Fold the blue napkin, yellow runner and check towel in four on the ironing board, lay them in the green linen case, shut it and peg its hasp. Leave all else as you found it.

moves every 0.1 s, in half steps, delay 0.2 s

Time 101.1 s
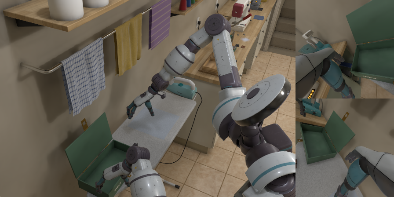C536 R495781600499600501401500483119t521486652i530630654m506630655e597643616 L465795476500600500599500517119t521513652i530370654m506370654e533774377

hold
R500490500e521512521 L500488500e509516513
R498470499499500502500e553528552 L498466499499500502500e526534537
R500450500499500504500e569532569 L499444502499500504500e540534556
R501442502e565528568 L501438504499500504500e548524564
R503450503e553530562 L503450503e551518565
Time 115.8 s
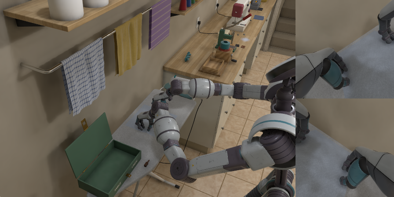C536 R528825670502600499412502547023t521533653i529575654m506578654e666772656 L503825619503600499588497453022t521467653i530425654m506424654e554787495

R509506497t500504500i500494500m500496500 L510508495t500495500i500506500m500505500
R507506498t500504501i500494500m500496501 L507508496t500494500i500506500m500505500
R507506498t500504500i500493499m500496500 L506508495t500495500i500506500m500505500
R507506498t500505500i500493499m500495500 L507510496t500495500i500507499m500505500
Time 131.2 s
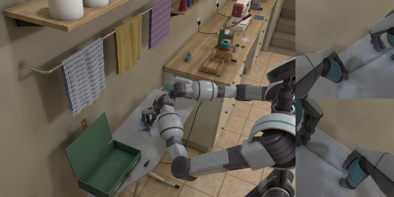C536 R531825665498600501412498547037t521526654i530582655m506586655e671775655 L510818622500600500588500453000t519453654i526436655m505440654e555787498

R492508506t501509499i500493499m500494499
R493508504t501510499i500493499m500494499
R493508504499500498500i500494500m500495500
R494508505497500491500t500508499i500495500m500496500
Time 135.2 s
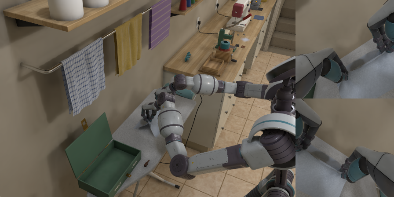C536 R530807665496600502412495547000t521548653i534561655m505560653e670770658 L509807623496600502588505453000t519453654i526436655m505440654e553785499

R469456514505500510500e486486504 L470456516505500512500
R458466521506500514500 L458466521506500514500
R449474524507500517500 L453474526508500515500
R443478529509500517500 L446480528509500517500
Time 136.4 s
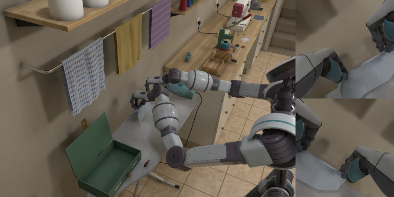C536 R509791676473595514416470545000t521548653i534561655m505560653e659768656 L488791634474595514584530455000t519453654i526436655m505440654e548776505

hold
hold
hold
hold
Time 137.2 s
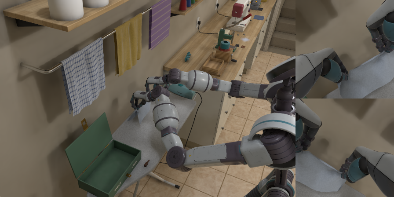C536 R509791676473595514416470545000t521548653i534561655m505560653e659768656 L489791634473595514584531455000t519453654i526436655m505440654e548776504

hold
hold
hold
hold
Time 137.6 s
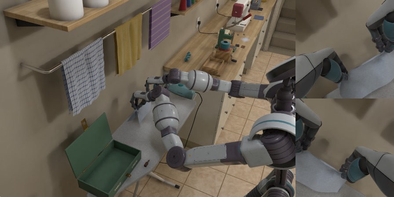C536 R509791676473595514416470545000t521548653i534561655m505560653e659769656 L489791634473595514584531455000t519453654i526436655m505440654e548776504

hold
hold
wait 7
R515512492504500507500 L515512492504500507500e502514480
R530524484508500515500 L530524484508500515500e509534463
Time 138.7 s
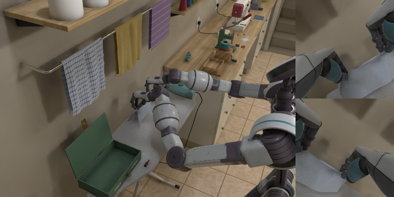C536 R509791676473595514416470545000t521548653i534561655m505560653e659769656 L489791634473595514584531455000t519453654i526436655m505440654e548776504

R547538474511500520500 L547540474511500520500e519554449
R555536470512500522500 L554536472512500522500e527558445
R560538468512500522500 L559536470513500520500e531556445
R559540470511500520500 L560538468511500520500e532550449
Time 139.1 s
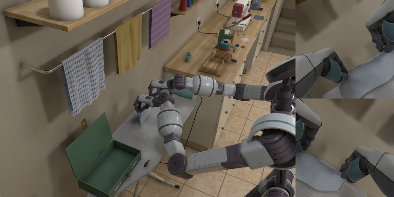C536 R515796673463591519419459542000t521548653i534561655m505560653e668774655 L495796631463591520580542458000t519453654i526436655m505440654e550782498

R559538470509500517500 L560540468507498517500e531546453
R559536470508500515500 L559538470506500514500
R559538470506500514500 L559536470507500512500
R557538471506500514500e571536465 L557536469507500512500
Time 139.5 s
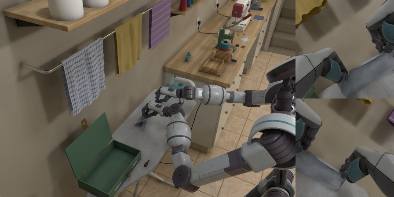C536 R527803667451583526426445539000t521548653i534561655m505560653e685784650 L507803625451583526574555461000t519453654i526436655m505440654e556793487

R557538471507500512500e568536462 L555538470507498512500
R554538472507500512500 L552540472505500512500
R552542472505500512500 L552542474505500512500e529528465
R550540473505500512500 L549538475505500512500e528524469
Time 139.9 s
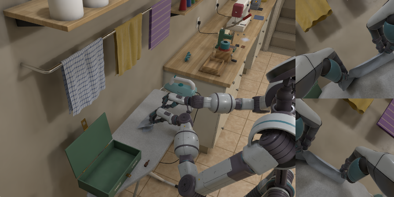C536 R538810661444577530431437536000t521548653i534561655m505560653e700791643 L518810619444577530569563464000t519453655i526436655m505440654e563801478

R547536476505500510500 L547536476505500512500e529522473
R542536477506500508500 L544536478505500510500m501507496e528522475
R539530482506502508500 L537530480505498510500e525518478
R534530483504502507500 L534530483504498507500
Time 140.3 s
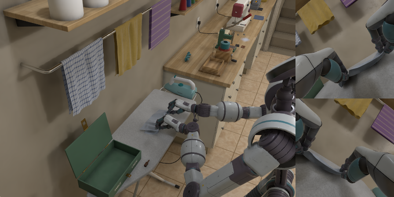C536 R547816656439572532436431533000t521548653i534561655m505560653e713800632 L527817614439572533564569466000t519453655i526436655m505440654e570807471

R527524485502500507500 L527524485503500505500
R520516489502500507500t503524490i494484493 L520516489501500504500t505470488
Rt502516494i495491496m501501499 Lt505479492i503513495m501500498
R500500500t502500498i498506499m500512500 L499500502t503497497i503498499m501489500
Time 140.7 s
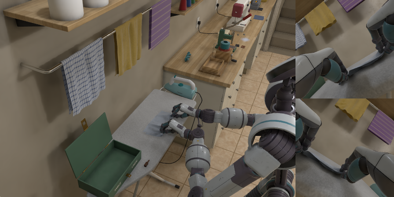C536 R554822652435568534440427531000t521548653i534561655m505560653e720806620 L534822611435568535560574469000t519453655i526436655m505440654e574810467

R493494502t503489500i501515500m500516501 L495496503t502510499i503486500m501485501
R493494502t503485501i500517500m500514501 L495494503t502513500i502484500m500487501
R495494503i500514500m500510501 L495494503t501513500i502485500m500489501
R497492503t500495501i500505500m500504500 L495492503t500505500i501494500
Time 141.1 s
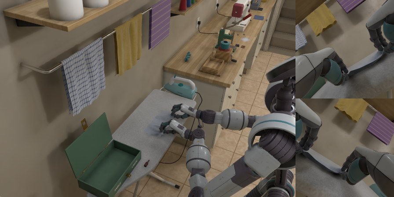C536 R555822652434567534441425531009t521544652i530572654m505574654e721808616 L535822610434567534559574469008t521456653i529428655m506428654e575810467

R498496501 Li500499500
R500498500 Lt500499500m500499500
R510496495501500498500 L507494496
R522492490 L520490489501500498500i500501500
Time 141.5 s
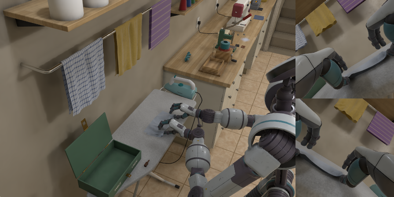C536 R554821652434567534441426531025t521535653i530581655m506580654e720808618 L534821611434567534559574469025t521465653i530419655m506420654e574810467

R532488483499500498500e533480514 L534488483499500498500e504504487
R539486480497500497500t500499500i500501500m500501500 L540486479499500496500t500502500i500498500m500498500e506504487
R536480484496500493500t500496500i500504500m500505500 L535478481497500495500t500506500i500495500m500495500
R528474490495500490500t500493500i500508500m500508500 L525474485495500490500t500509500i500491500m500492500
